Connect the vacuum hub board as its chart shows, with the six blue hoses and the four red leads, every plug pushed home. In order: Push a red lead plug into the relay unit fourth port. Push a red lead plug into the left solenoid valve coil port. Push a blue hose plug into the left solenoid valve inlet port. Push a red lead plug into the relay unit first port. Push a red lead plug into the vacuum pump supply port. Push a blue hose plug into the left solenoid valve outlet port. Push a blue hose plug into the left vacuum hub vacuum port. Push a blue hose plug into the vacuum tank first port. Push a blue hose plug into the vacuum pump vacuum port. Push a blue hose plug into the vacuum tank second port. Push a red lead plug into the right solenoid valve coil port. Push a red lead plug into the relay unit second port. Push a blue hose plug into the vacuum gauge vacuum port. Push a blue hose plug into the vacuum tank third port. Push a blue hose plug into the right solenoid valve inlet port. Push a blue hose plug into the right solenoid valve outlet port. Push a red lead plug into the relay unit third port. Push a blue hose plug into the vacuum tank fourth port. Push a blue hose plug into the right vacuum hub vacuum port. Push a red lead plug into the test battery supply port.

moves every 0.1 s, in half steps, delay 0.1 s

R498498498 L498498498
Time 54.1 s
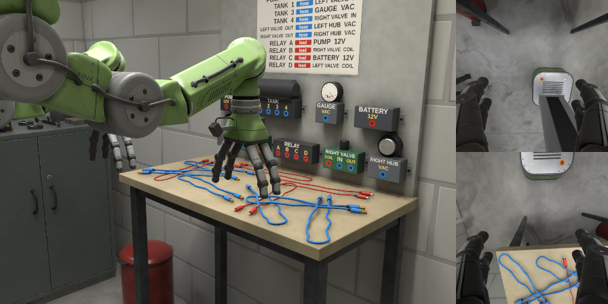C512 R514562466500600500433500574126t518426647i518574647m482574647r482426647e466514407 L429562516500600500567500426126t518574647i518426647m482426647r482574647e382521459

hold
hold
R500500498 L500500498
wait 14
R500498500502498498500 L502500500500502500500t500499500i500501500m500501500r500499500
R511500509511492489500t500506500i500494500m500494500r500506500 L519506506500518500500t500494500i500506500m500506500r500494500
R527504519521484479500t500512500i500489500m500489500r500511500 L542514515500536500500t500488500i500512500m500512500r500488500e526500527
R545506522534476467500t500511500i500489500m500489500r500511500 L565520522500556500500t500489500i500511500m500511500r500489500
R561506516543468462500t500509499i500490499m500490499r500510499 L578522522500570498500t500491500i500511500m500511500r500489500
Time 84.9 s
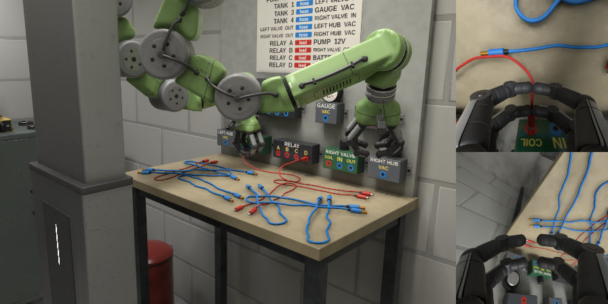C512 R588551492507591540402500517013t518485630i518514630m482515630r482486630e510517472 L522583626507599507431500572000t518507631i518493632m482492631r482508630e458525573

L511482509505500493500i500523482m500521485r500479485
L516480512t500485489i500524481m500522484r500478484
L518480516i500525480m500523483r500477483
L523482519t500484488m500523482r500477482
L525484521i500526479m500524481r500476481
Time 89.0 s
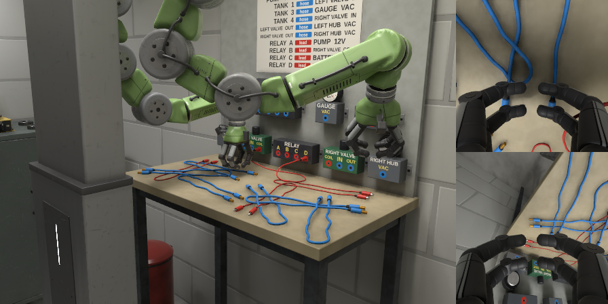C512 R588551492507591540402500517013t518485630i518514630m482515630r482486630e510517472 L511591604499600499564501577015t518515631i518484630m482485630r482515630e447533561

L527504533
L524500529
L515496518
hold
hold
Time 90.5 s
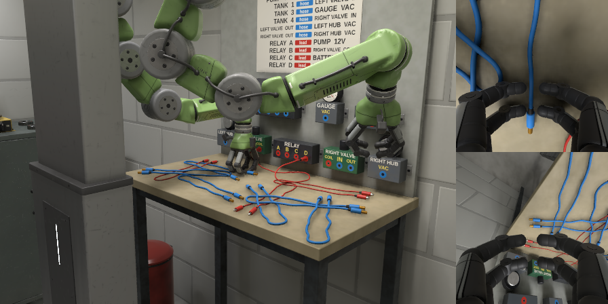C512 R588552492507591540402500517013t518485630i518514630m482515630r482486630e510517472 L516597612501600501564499577016t518516631i518485630m482485630r482516630e453531566

L498504498
Lt500496500i500504500m500504500r500495500
Lt500497501i500504501m500504501r500496501
Lt500497501i500504501m500499501r500500501
Lt500497500i500504500r500501500
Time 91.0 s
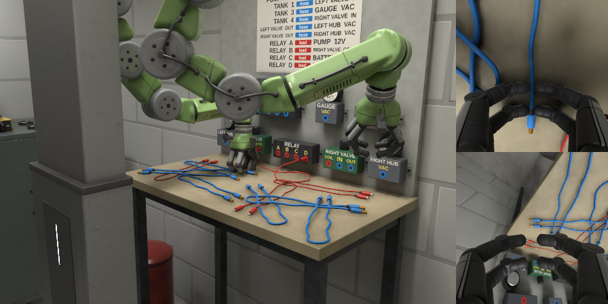C512 R588552492507591540402500517013t518485630i518514630m482515630r482486630e510517472 L517597612501600501564499577004t518510631i518490631m482489631r482511631e453531566

L496506497t500496500i500505500
Lt500495500i500505500
Lt500500499i500501500m500501500r500499500
Lt500494496i500510494m500510495r500490495
Lt500488491i500519487m500519488r500481488
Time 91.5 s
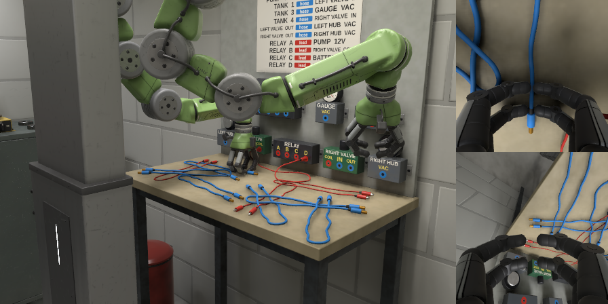C512 R588552492507591540402500517013t518485630i518514630m482515630r482486630e510517472 L516597612500600501564499577002t518509631i518491631m482488631r482511631e453531566

Lt500484488i500524482m500524483r500477483
Lm500522484
hold
L498498498r500479485
L498476498
L496446503t500486491i500522485m500520487r500481487
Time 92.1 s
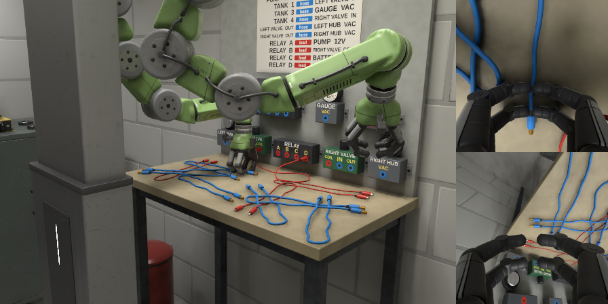C512 R588552492507591540402500517013t518485630i518514630m482515630r482486630e510517472 L516597611500600501564499577000t518508629i518492630m482491629r482508629e453531566

L488420514496490503500t500489493i500519489m500517490r500484490
L479412523493476505500t500487491i500521486m500519488r500482488
L475436524491454505500t500485489i500523483m500521485r500479485
L473468522491432505500t500484489i500524482m500522484r500478484
L476490515491420505500
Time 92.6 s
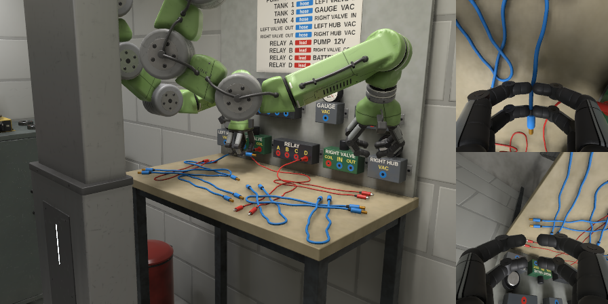C512 R588551492507591540402500517013t518485630i518514630m482515630r482486630e510517472 L513580615499600497550504586000t518508630i518492630m482490629r482508629e454527569

L480494513490418503500
L481498511492420501500
L485498508492420501500
L485498510492418499500
L488500514492420497500
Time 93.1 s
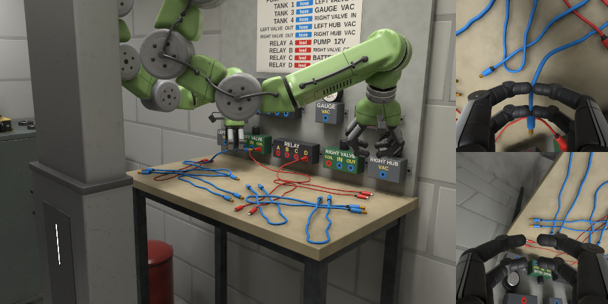C512 R589552492507591540402500517013t518485630i518514630m482515630r482486630e510517472 L509579618502599489481512598000t518507630i518492630m482490629r482508629e451525572

L488506528491428495500
L493512541491440493500
L510514547493466495500t501486490i500522484m500521486r500480486
L528514545497488496500t501488492i500519487m500517489r500483489
L524506529t500486490i500521485m500520487r500481487
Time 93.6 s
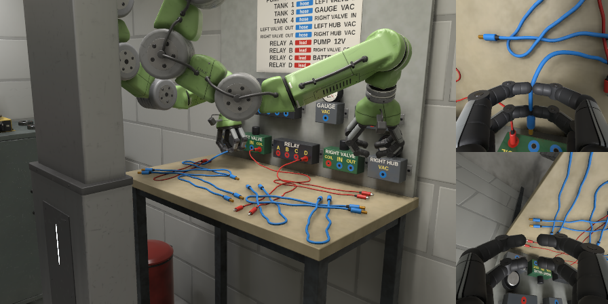C512 R588551492507591540402500517013t518485630i518514630m482515630r482486630e510517472 L508581625514598485433520571000t518507630i518492630m482490629r482508629e449523576

Lt500485489i500523483m500522485r500479485
L500498498t500486490i500522484m500521486r500480486
Lt500489493i500517489m500516491r500485491
Lt500493496i500512493m500511495r500490495
hold
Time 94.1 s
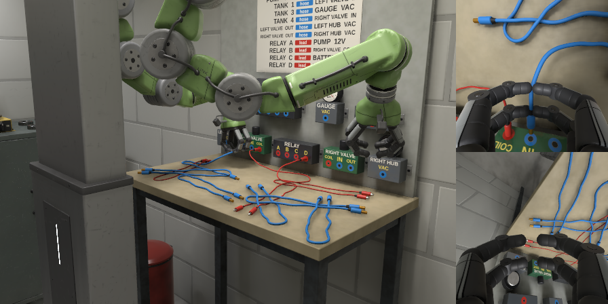C512 R588551492507591540402500517013t518485630i518514630m482515630r482486630e510517472 L511582629515598485432521571000t518508630i518492630m482490630r482508629e452522580

L498500500m500511494
Lt500492495i500513492r500489493
L505498505500498500500
L511498511
L514498512
